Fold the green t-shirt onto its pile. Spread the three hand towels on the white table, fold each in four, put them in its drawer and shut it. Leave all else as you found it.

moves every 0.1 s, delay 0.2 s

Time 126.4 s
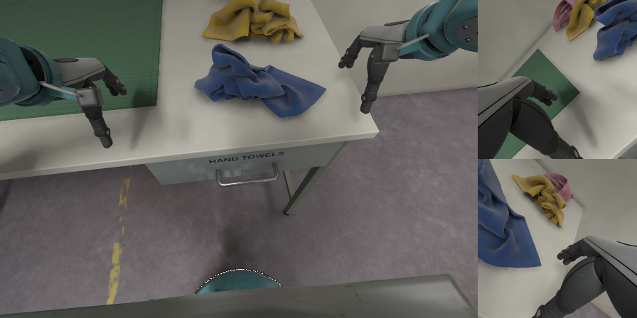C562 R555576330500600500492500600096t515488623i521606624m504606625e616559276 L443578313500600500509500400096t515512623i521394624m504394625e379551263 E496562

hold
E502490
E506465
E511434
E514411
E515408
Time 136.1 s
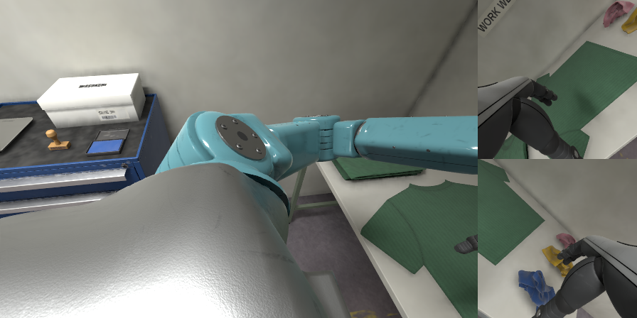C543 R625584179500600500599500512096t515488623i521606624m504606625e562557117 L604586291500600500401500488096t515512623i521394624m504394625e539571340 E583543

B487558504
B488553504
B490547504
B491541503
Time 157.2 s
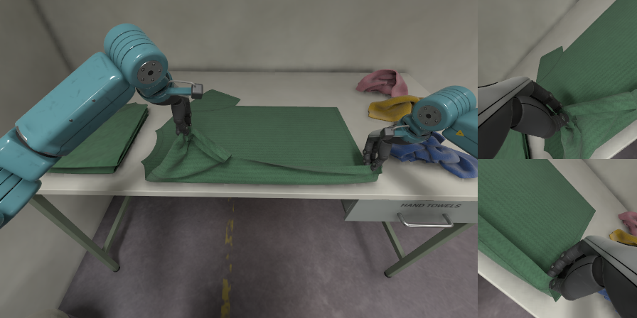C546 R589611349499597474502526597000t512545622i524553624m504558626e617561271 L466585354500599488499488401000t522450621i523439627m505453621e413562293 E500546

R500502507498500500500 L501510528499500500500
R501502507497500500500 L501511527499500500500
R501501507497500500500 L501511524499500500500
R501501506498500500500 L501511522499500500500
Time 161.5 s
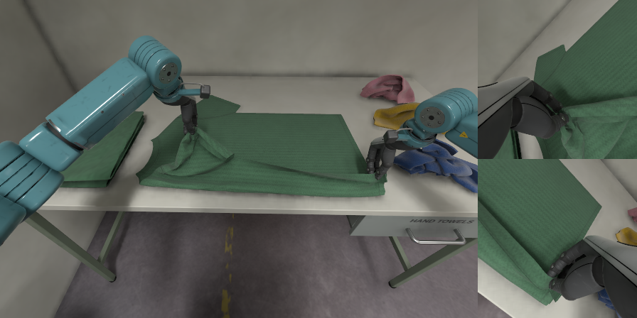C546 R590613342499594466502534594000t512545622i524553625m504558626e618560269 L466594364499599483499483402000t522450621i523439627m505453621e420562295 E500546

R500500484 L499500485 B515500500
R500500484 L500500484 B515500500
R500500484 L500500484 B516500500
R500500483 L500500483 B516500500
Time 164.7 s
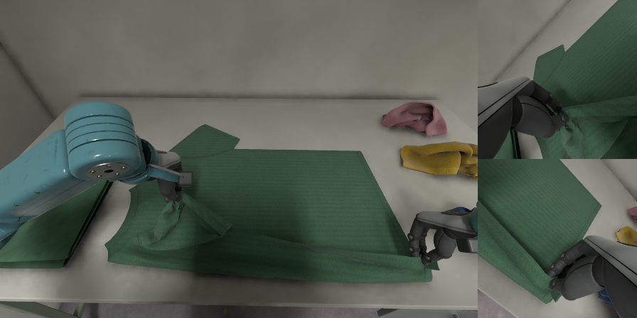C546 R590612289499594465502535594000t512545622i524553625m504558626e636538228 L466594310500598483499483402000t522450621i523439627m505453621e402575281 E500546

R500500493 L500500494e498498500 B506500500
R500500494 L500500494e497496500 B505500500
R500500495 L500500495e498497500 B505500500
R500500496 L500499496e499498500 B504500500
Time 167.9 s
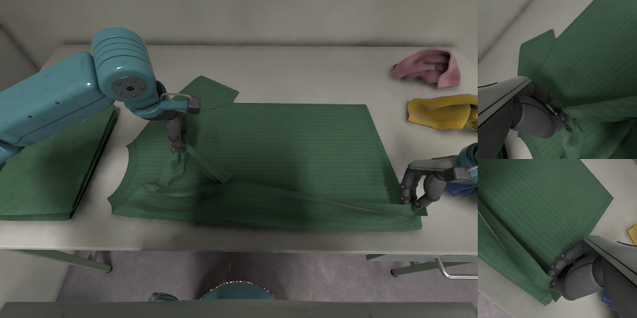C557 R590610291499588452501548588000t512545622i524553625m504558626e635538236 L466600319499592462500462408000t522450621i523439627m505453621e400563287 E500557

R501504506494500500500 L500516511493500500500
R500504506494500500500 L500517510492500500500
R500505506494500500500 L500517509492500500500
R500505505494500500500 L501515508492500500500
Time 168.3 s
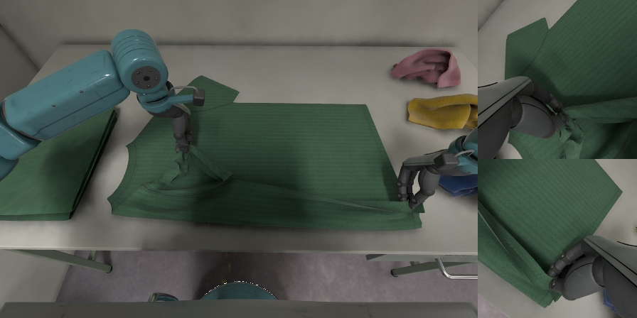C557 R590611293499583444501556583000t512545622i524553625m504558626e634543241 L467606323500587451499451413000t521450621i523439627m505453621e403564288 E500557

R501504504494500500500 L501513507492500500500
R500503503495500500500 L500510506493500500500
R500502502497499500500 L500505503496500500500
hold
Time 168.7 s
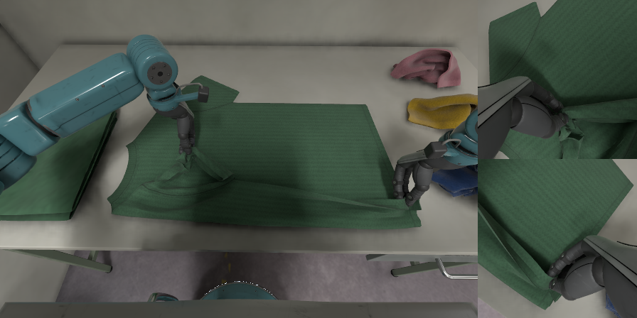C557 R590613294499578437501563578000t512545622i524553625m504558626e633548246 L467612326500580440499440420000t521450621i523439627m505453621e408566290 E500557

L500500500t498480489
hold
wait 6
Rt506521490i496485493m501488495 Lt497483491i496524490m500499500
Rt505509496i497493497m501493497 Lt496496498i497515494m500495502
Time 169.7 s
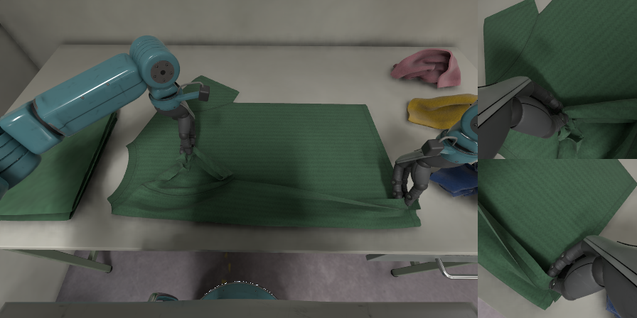C557 R590613295499577436500564577000t512545622i524553625m504558626e632549248 L467613326500579439499439421000t521450621i523439627m505453621e410566291 E500557

Rt504495501i498502500m500498499 Lt496510503i500507498m499491504
Rt504491502i499504500m500500499 Lt496514504i503504499m499489505
Rt505491503i499504501 Lt494515503i502505498m499490504
Rt503493502 Lt495510502i501503499m500496502
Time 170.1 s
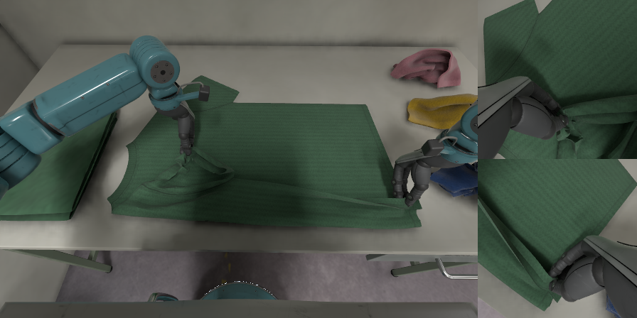C557 R590613295499577436500564577000t512542623i522555625m504558626e632549248 L467613326500579439499439421000t519455622i520440626m504448623e410566291 E500557

R500499501t501494501i500504500m500503500 L500500501t499507500i501497500m500496500
Rt499499500i500501500m500501500 L500499501t501500500i500498501m501500500
Rt499497499i500504499m500505500 L500499501t501504500i500493501m500495500
R500500501t499499499i500502500m500502500 L500499501t500501500i500497500m500498500
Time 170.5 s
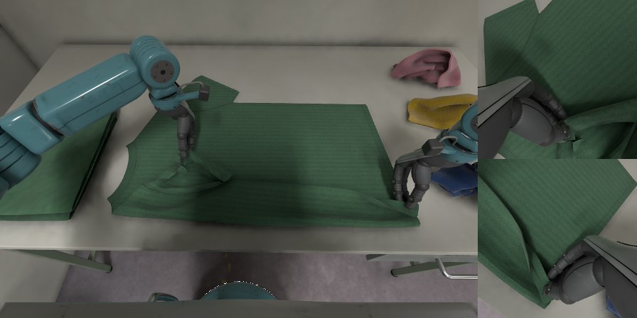C557 R590613295499577436500564577011t516533625i521559625m504559625e632549248 L467613327500579439499439421012t514467624i521442625m504440625e410566291 E500557

R500499502t500496500i500505500m500505500 Lt500505500i500494500m500494500
R500499502 L500499502t500502500i500497500m500498500
R500499502t500494500i500506500m500506500 Lt500504500i500495500m500496500
Rt500498500i500502500m500502500 L500499502t500501500i500499500m500499500
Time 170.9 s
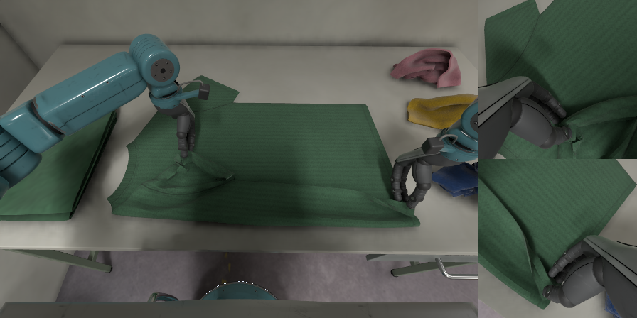C557 R590613295499577436500564577017t515531624i521563625m504563625e632549248 L467612327500579439499439421019t515470624i521436626m504436626e410566291 E500557

R500499502t500495500i500504500m500504500 L500500502t500505500i500496500m500496500
R500500503t500497500 L500500503
R500500504 L500500504
R500500506 L500500506
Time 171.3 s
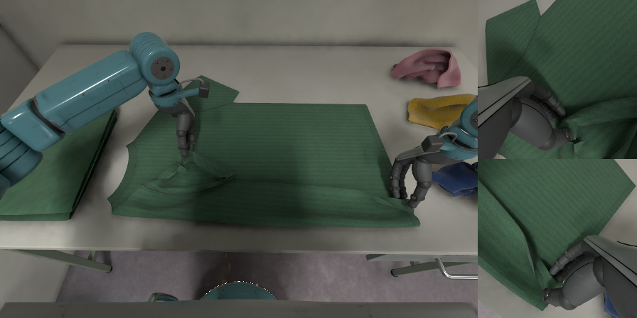C557 R590612296499577436500564577027t515526624i521568625m504568625e632549249 L467612328500579439499439421026t515474624i521432626m504433626e410565291 E500557

R500500509 L501500509
R500500512 L501500513
R501500515 L500500516
R500500517 L500500518
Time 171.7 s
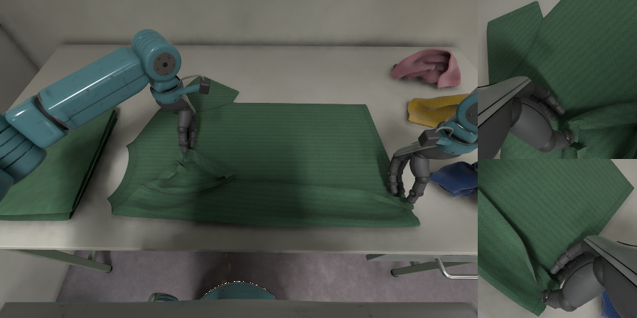C557 R590612299499577436500564577030t515525624i521569625m504569625e631550251 L467612331500579439499439421030t515476624i521431626m504431626e412565292 E500557

R500500518 L500500518
R500500518 L500500518
R500500518 L500500518
R500500518 L500500517t500499500
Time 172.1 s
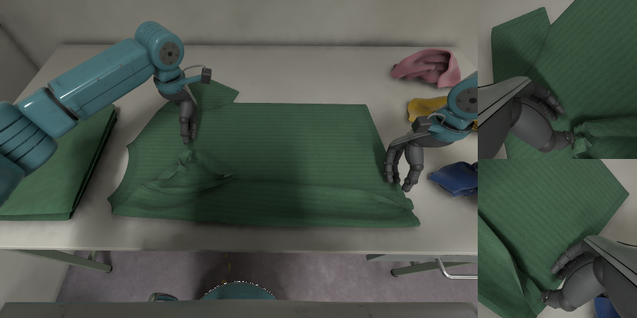C557 R590612306499577436500564577030t515525624i521569625m504569625e628553256 L467612337500579438499438421030t515476624i521431626m504431626e416563295 E500557

R500498517503501499500t500498500i500502500m500502500 L500497515503500500500t500501500i500498500m500498500
R500494516509500499500t500499500i501500500m500501500 L501493514509500500500t500499500i500501500m500500499
R500489516513500500500t500497500i500503500m500503500 L500488512513500500500t500503500i500497500m500497500
R500485516515500500500t500499500i500501500m501500500 L500483512513500500500t501500500i500501500m500500499
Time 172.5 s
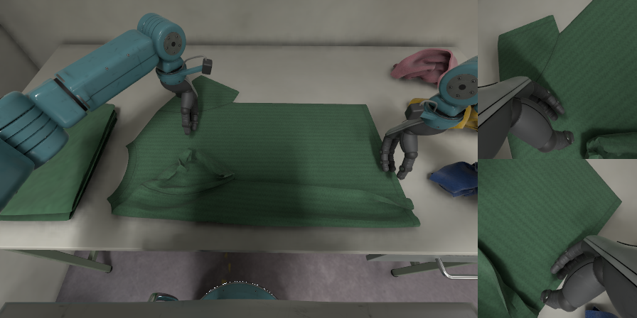C557 R590612314499579438501562579031t515524624i521570625m504570625e625555261 L467611345500581441499441419031t515476624i521430626m504430626e421561297 E500557

R500481517515500500500t500496500i500504500m500503500 L500479512513500500500t500505500i500496500m500496500
R501479517514500500500t500499500i499500500m500501500 L500477512513500500500t501500500i500500499m500499500
R501478515514500500500t500496500i500504500m500504500 L500476511514500500500t500505500i500495500m500495501e488490499
R500479513514500500500t500499500i500499500m500501500 L500477509513500500500t500501500i500499500m500499500
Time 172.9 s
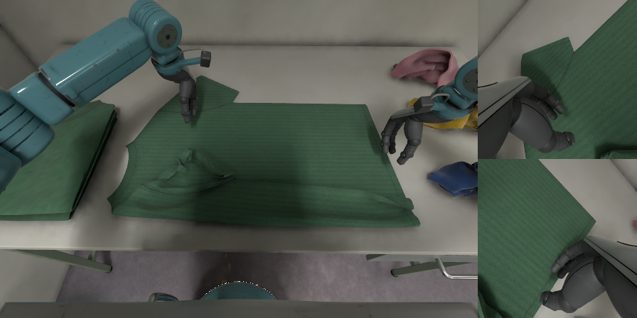C557 R590605322500590456501544590036t515521624i521573625m504572625e627553259 L467604351500591458499458409035t515478624i521428626m504428625e417559297 E500557

R500482511514500500500t500495500i500504500m500504500 L500480507513500500500t500505500i500495500m500496500
R500486509514500500500i500503500 L500484505513500499500m500497500
R500491505511500500500 L500490503510500499500
hold
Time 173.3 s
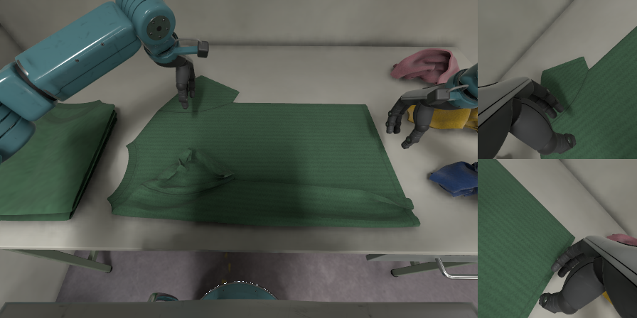C557 R591598328500597475501525597042t515518624i521575625m504576625e629550255 L467595356500597476499476403042t515481624i521425625m504425625e413556296 E500557

hold
hold
R500500500
R498500498t501500500 L501500497
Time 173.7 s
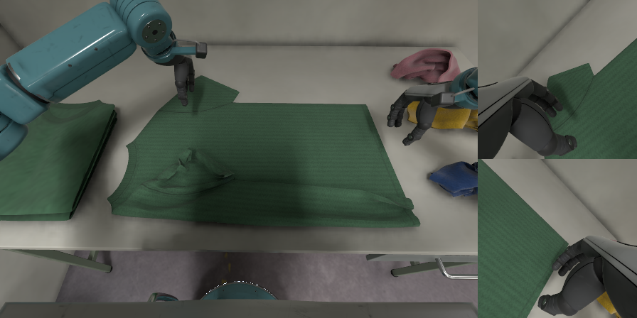C557 R590596329500598483501517598046t515516624i521577625m504577625e631548252 L467594357500598483499483402046t515483624i521423625m504423625e410556295 E500557

R491502490 L501502487499500500500
R482505480498500500500t500501500 L501505475i500501500
R474506472t500501500 L502506465498500500500
R470506467498500500500i500499500 L503508458497500500500t500499500m500501500
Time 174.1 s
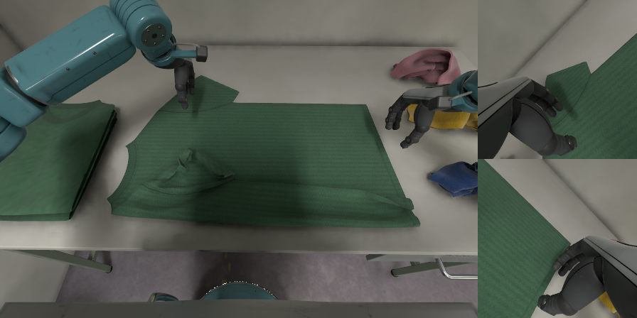C557 R588597326500598482501518598046t515516624i521577625m504577625e631548252 L467594353500598482499482402046t515483624i521423625m504423625e410556294 E500557

R467507463498500500500m500499500 L503508454e486507490
R465507461497500500500t500501500 L503509451497500500500e487507490
R464508461 L504510450e490508490
R468509465498500500500t500501500i500499500 L504511452497500500500t500499500
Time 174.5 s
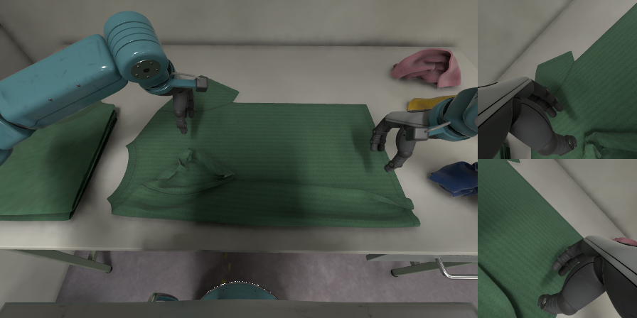C557 R575599312500598480501520598045t515517624i521576625m504577625e631549250 L469597335500598480499480402044t515483624i521424625m504424625e404560290 E500557

R479507477498500500500 L503511456497500501500i500501500
R491503491 L502511464497500501500
R498501499 L501507479
R500500500
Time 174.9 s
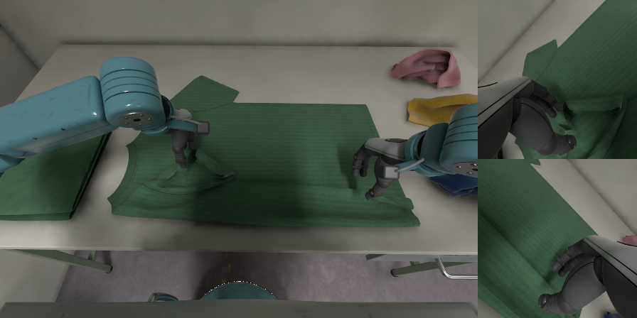C557 R564602300500597477501523597043t515518624i521576625m504576625e630553253 L470602315500597477499477403043t515482624i521424625m504424625e400564286 E500557

hold
hold
B502500500
B511500500
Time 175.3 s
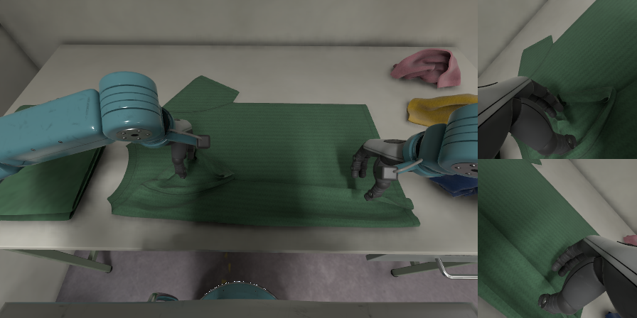C557 R564602299500597477501523597043t515518624i521575625m504576625e629553253 L470603312500597476499476403043t515482624i521425625m504424625e400566285 E500557

B524500500
B533500501
B532500501
B520500500
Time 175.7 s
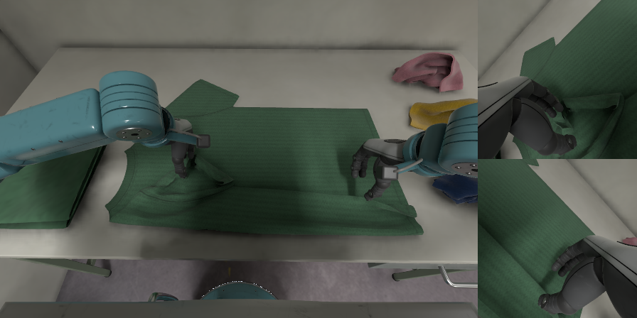C557 R564602300500597477501523597043t515518624i521575625m504576625e629554254 L470603312500597476499476403043t515482624i521425625m504424625e400566286 E500557

hold
hold
hold
hold
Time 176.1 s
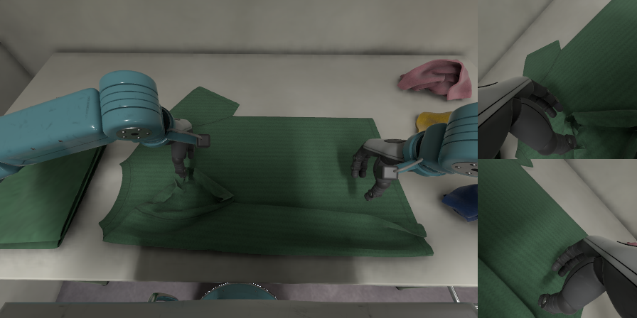C557 R564602299500597476501524597043t515518624i521575625m504576625e629553254 L470603312500597475499475403043t515482624i521425625m504424625e400566285 E500557

hold
hold
R502500505t500501500i500499500 L501501488m500501500
R505500511501500500500i501500500m500499500 L501504476
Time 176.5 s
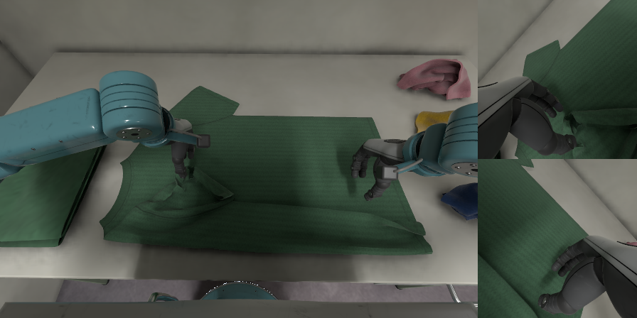C557 R564602299500597477501523597043t515518624i521575625m504576625e629553253 L470603312500597475499475403043t515482624i521425625m504424625e400566285 E500557

R507499516502500500500i501500500 L501505467499500500500e498504496
R508499518i500501500 L501506465e497498499
R508500519502500500500i499500500 L502507471e498498500
R510501518 L501510479499500500500e499498500
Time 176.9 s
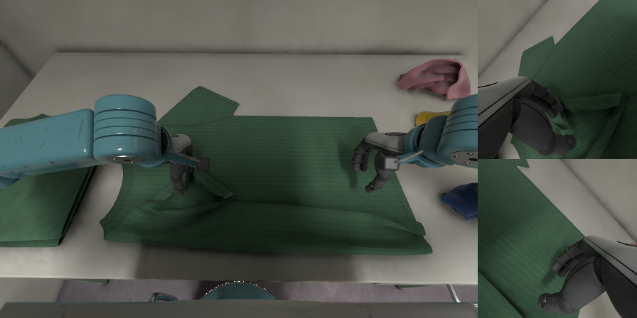C557 R566602303500598478501522597042t515518624i522575625m504576625e629553254 L471604303500597475499475403043t515482624i521425625m504425625e399567284 E500557

R512501518502500500500 L501514486e498498500
R513501519503500500500 L500517492e497501498
R513502520503500500500 L500515497
R513502519503500500500 L499510503
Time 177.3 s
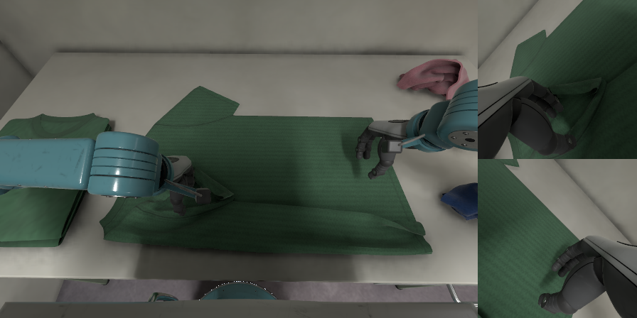C557 R570603312500598480501520598042t515518624i521575625m504575625e629553254 L471609293500597475499475403043t515482624i521425625m504425625e398566284 E500557

R512502519503500500500 L497505513
R512502519503500500500 L496502523
R511502520503500500500 L495501531
R511501520503500500500 L494501534
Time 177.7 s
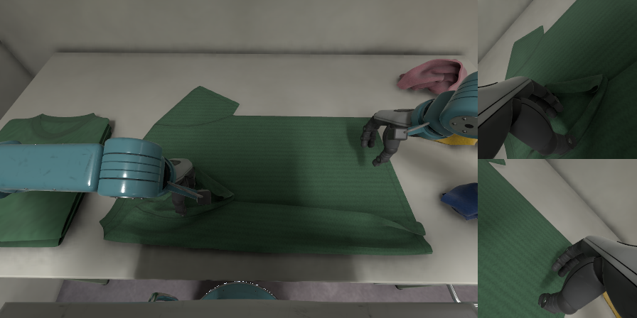C557 R576603321500599484501516599042t515518624i521575625m504575625e629553254 L470613296499597474499474403043t515482624i521425625m504425625e397567283 E500557

R511501519503500500500 L493500532
R511502518503500500500 L493500529
R510502518503500500500 L493500527
R510502517503500500500 L493501526
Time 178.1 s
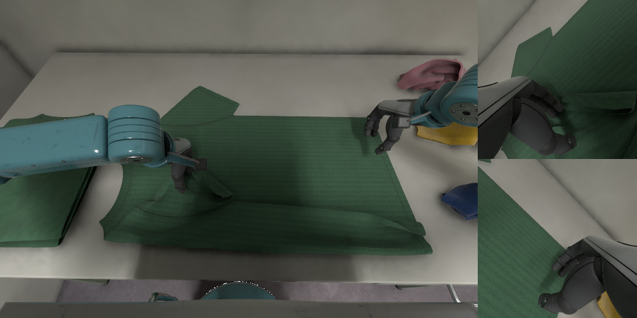C557 R580604329500599488501512599042t515518624i521575625m504575625e629553255 L468613310499597474499474403043t515482624i521425625m504425625e396564283 E500557

R510502517503501500500 L494500527
R510502517503501500500 L496500529
R509503517502500500500 L498498532503500500500
R508503517503500500500 L500496536507500500500
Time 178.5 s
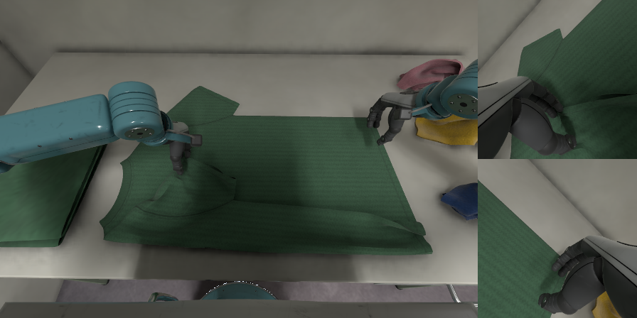C557 R584605336500600491501509600042t515518624i521575625m504575625e628555257 L465614320500597474499474403042t515482624i521425625m504425625e396563284 E500557

R507503517503500500500 L502491541509500500500
R507504517503500500500 L503487544510500500500
R506504516503500499500 L504484547510500499500
R506504515503500499500 L504484547510500499500
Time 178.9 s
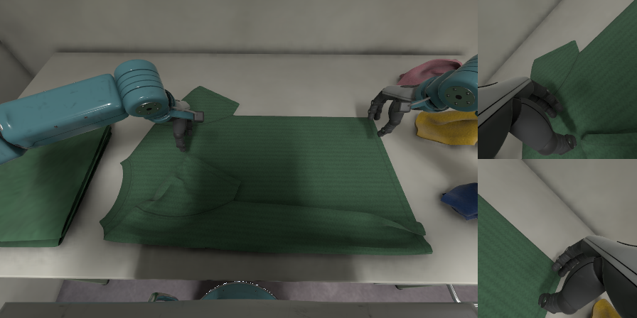C557 R588606344499600495501505600042t515518624i521575625m504575625e626556259 L465611338500598483499483402042t515482624i521425625m504425625e399562287 E500557

R505504513502500500500 L503488545510500500500e515492511
R504504512502500500500 L503492543509500500500e515493511
R502504510502500500500 L503498541506500500500
R502505508 L502504540
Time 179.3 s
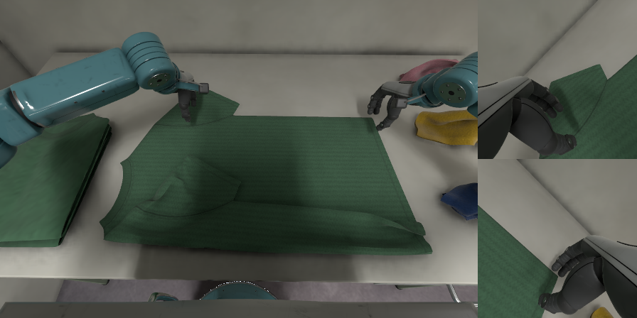C557 R590608351500600499501501600042t515518624i521575625m504575625e624558262 L466606358500600496499496400042t515482624i521425625m504425625e405559291 E500557

R502504507 L502507540
R501505506 L502510539
R501505505 L502511537
R501504505 L502512533
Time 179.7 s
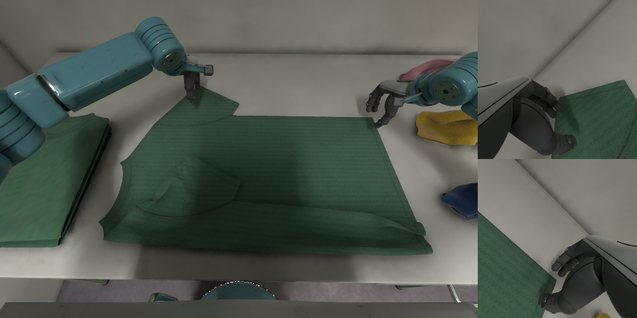C557 R591610354500600500501500600042t515518624i521575625m504575625e623559264 L467607375500600499499499400042t515482624i521425625m504425625e415558296 E500557

R501503504 L502510527e531493507
R501503503 L502508520e527492505
L500504512
L500502504
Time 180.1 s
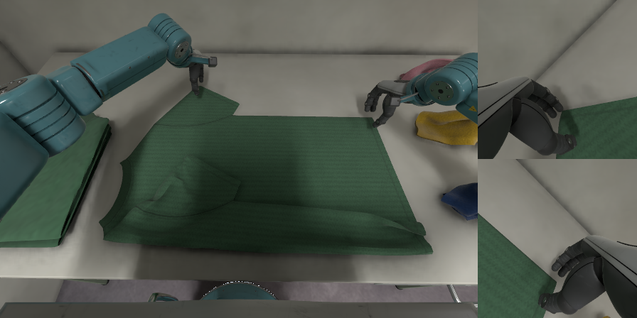C557 R591611356500600500501500600042t515518624i521575625m504575625e622560265 L468611387500600499499499400042t515482624i521425625m504425625e429556300 E500557

hold
hold
R500503500 L500503500
R500506500 L499506500
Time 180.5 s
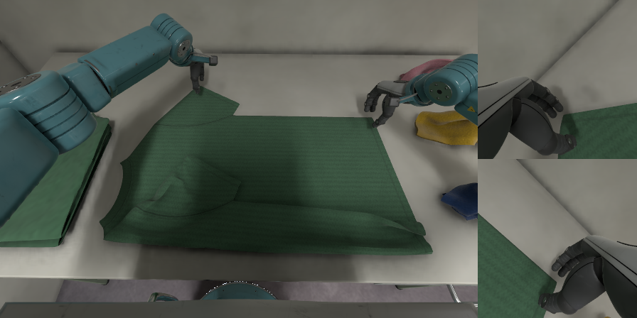C557 R592612356500600500501500600042t515518624i521575625m504575625e622561265 L468612390500600500499500400042t515482624i521425625m504425625e434555301 E500557

R500509500 L499509500
R501510500 L499510500
R501510500 L499511500
R501510501 L499510501
